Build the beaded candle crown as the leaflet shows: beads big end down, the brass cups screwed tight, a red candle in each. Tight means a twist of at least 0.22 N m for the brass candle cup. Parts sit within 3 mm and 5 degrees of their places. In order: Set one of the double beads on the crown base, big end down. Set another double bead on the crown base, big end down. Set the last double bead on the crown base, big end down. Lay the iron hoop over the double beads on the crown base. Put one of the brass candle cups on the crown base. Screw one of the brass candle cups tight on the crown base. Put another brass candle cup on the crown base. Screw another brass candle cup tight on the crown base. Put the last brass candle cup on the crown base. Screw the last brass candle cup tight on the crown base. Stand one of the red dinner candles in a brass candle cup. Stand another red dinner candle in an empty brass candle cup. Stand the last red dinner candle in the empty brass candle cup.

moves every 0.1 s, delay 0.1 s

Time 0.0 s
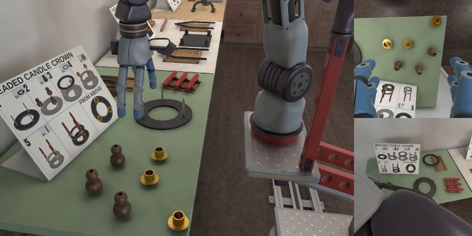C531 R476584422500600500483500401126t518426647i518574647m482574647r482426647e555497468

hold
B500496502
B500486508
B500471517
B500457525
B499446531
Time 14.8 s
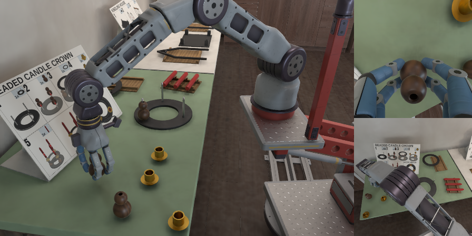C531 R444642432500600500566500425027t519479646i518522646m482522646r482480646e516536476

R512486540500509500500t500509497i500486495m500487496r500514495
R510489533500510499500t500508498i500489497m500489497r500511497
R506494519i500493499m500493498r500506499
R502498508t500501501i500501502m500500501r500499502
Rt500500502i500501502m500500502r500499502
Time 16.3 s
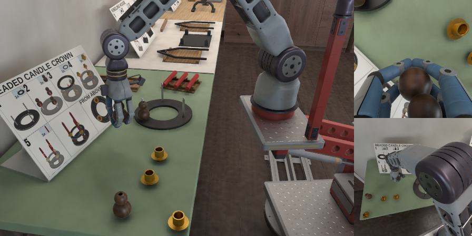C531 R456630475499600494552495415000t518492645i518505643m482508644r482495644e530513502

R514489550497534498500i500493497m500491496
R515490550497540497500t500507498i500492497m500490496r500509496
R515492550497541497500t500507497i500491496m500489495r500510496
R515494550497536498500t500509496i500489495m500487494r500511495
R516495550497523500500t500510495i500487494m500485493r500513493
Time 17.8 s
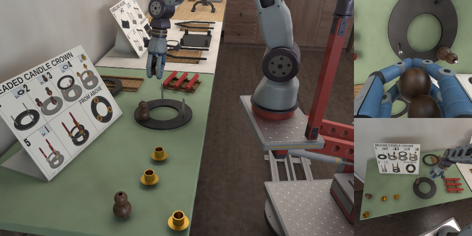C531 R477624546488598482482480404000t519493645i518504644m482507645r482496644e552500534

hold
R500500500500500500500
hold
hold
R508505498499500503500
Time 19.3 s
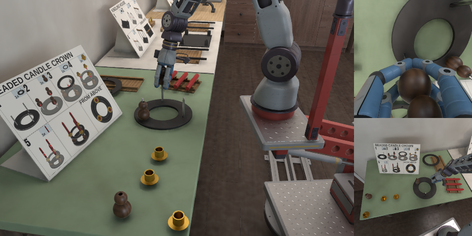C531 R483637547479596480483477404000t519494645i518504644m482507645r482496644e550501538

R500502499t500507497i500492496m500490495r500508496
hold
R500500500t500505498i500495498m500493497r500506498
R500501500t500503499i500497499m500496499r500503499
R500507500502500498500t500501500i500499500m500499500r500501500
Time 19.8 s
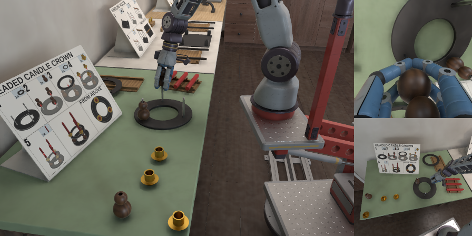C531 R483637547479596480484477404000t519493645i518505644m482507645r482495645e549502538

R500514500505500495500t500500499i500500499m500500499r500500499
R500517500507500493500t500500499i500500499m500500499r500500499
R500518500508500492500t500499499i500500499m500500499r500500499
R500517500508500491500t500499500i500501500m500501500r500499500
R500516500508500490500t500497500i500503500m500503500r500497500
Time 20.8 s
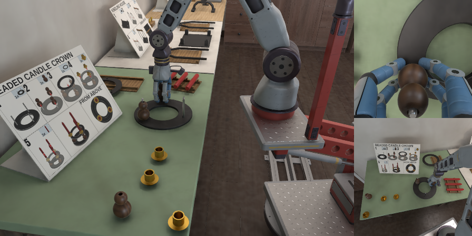C531 R484650548501600500481500402026t519478647i518520646m482521646r482479646e535508535

Rt500489500i500513501m500513501r500487500
Rt500489500i500512500m500512500r500489500
Rt500489500i500511500m500511500r500490500
hold
hold
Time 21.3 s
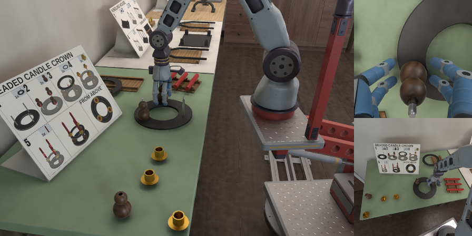C531 R484650548501600500481500402065t519459647i518540647m482541647r482459647e535509535

Rr500499500
Ri500501500
R500499500
R500496500
R500491500
R500480500
R500469500
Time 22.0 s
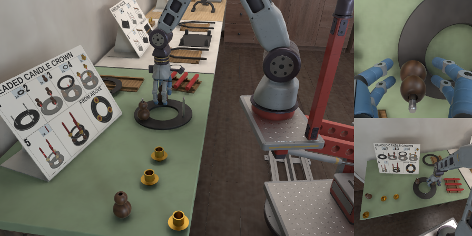C531 R484647548501600500481500402067t519458647i518541647m482542647r482458646e538507534

R500456500500497500500
R500449498500494500500
R499445491500486500500
R497450482500478500500
R495465466500472500500
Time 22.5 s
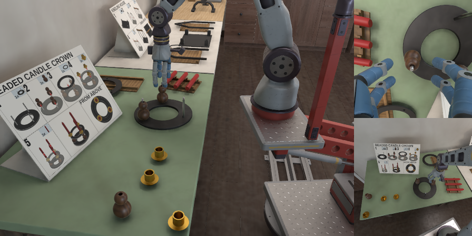C531 R484624545500600500495500400067t519458647i518541647m482542647r482458646e555498529

R493481452500470499500
R492492444500470499500
R492495443500470500500
R492497443499469500500
R492498442499470500500
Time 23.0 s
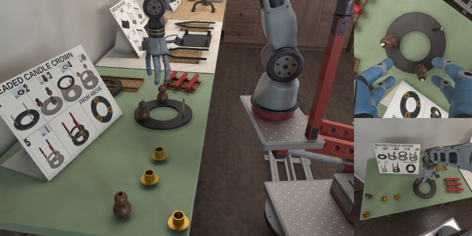C531 R480615520500600501546501411067t519458647i518542647m482542647r482458646e556497520

R492499442499472500500
R492500442499476500500
R492501443499484500500
R492502443499493500500
R492503443500498500500
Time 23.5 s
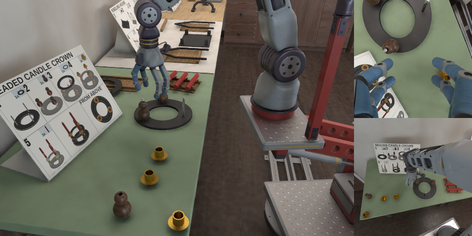C531 R477615494500600500576500435067t519458647i518542647m482542647r482458646e553499512

R492504443
R492504443
R492505443
R493505443
R492506443
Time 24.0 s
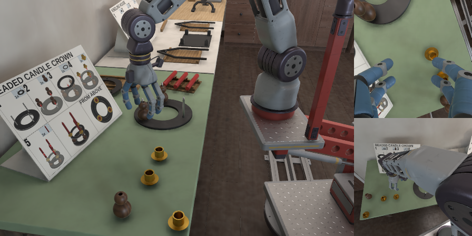C531 R473617462500600501577501437067t519458647i518542647m482542647r482458646e543506497

R492507443
R492508443499500500500
R492508443
R492509444
R492510444
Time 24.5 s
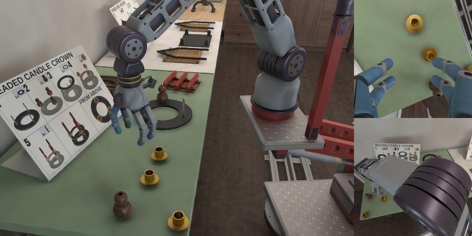C531 R469620436500600501577500437067t519458647i518542647m482542647r482458646e537514484

R492510444
R492511444
R492512446
R494512455
R495510467
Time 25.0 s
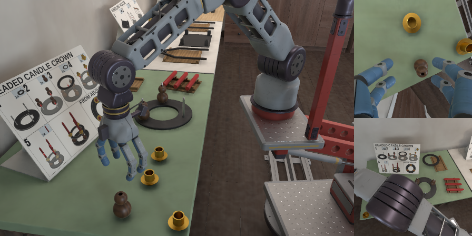C531 R465627405500600501577500437067t519458647i518542647m482542647r482458646e529533464

R497506482
hold
hold
hold
R501509501t500502500i500498500m500499500r500502500
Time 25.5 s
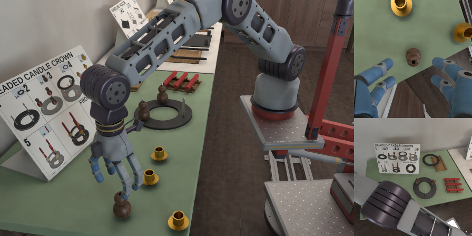C531 R464629398500600501577500437067t519458647i518542647m482542647r482458646e528536461

R502519501t500505500i500495500m500495500r500505500
R502530501t500505500
R501533501t500505500i500495500m500495500r500505500
R501535501t500505500i500495500m500495500r500505500
R500532500t500505500i500495500m500495500r500505500
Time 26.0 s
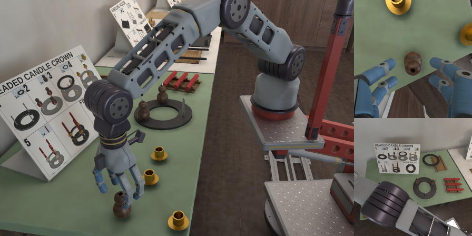C531 R464641399500600501577500437056t519464647i518536647m482537647r482464647e526541459

R500527500t500505500i500495500m500495500r500505500
R500519500t500505500i500495500m500495500r500505500
R500510500t500505500i500495500m500494500r500505500
Rt500505500i500494500m500494500r500505500
Rt500505500i500494500m500494500r500505500
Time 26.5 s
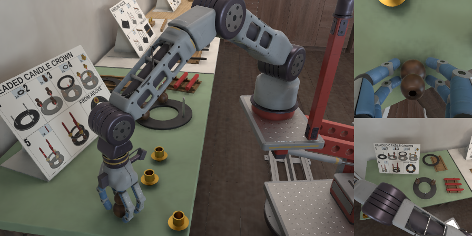C531 R465651399500600501577500437040t519472647i518529647m482529647r482471647e524544457

Rt500505500i500494500m500494500r500505500
Rt500505500i500494500m500494500r500505500
Rt500505500i500494500m500494500r500505500
R500498500t500501500i500498500m500498500r500501500
R500489500t500506498i500491497m500491497r500508498
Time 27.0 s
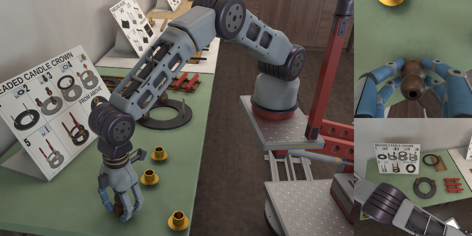C531 R465651399500600500577500437029t519478647i518522647m482523647r482476647e524544457

R501480504t500512496i500484494m500483494r500516495
R505476518t500515494i500479491m500479491r500521492
R509480534i500480492m500480492
R512482544
R513484545
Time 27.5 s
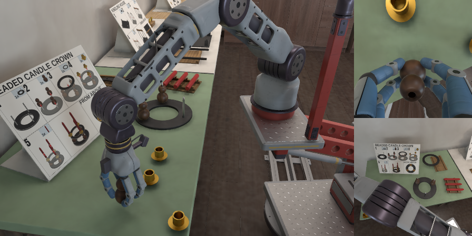C531 R467642408500600500577500437025t519479646i518521646m482521646r482478646e528532466

R512485540500500500500
R509489533
R505494519
R502498508
hold
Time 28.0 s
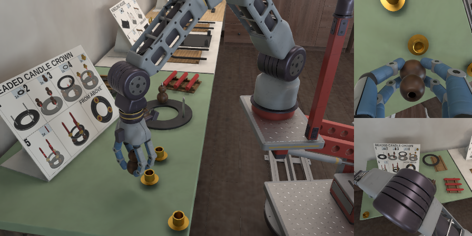C531 R471636424500600500577500437025t519479646i518521646m482521646r482478646e532522474

hold
R505495516500502500500
R510489534500504500500
R513484547500508500500
R515486551500510500500
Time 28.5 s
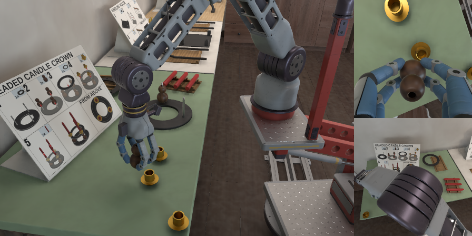C531 R474633433500600500575500434025t519479646i518521646m482521646r482478646e536515482

R516486553500512500500
R517487554500513500500
R517488554501514499500
R517489554501514499500
R518491554501513500500
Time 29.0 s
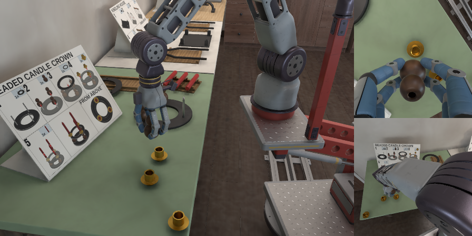C531 R481627457500600499560500420025t519479646i518521646m482521646r482478646e545506495

R519492554501513500500
R519494554500513500500
R519496554500513499500
R519496554501513500500
R519496554501513500500
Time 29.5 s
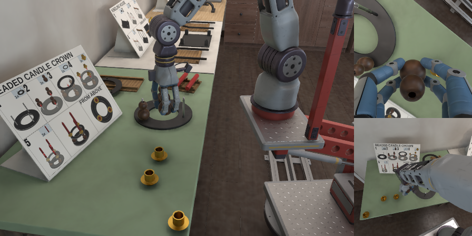C531 R491624485500600499540499408025t519479646i518521646m482521646r482478646e557498509

R519494554501511500500
R518494552501509499500
R514494543501505499500
R510495532501503500500
R505497517
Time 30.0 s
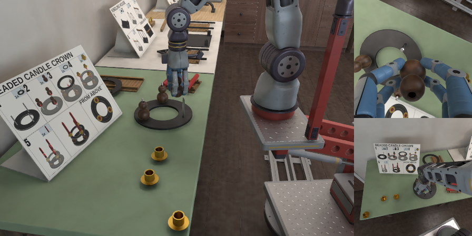C531 R500621512500600499523499403025t519479646i518521646m482521646r482478646e570494519

hold
hold
hold
R507507502501500499500
R513513504
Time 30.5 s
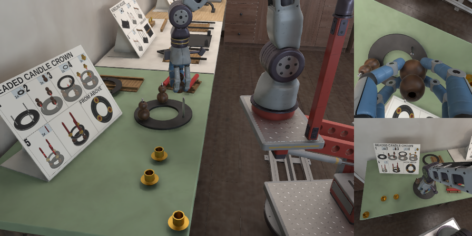C531 R501621515500600500523500403025t519479646i518521646m482521646r482478646e570494520

R512515504501500499500
R507513502
R502513501
R501514500
R500521500
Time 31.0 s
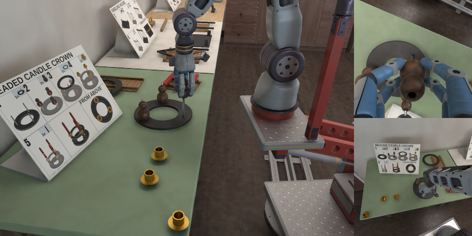C531 R505628516501600502523501403025t519479646i518521646m482521646r482478646e566495520

R500528500
R500534500
R501535500
R500532500i501481493m501481493r501519492
R500525500
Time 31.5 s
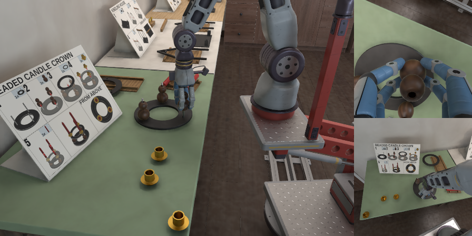C531 R505643516501600502523501403025t519479646i518521646m482521646r482478646e551500519

R500514500
hold
Ri501481493m501481493r501519493
hold
Rt499510496i501485495m501485495r501515495
Rt500503499i500495499m500495499r500505499
R500498500t500499500i500501500m500501500r500499500
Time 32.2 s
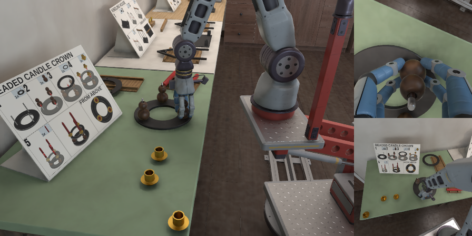C531 R505648516501600502523501403026t519479646i518521646m482521647r482478646e547501518

R500497500
R500494500
R500484499t500499500i500501500m500501500r500500499
R499471499t500497500i500503500m500503500r500498500
R494457501t500493500i500508500m500507500r500493500
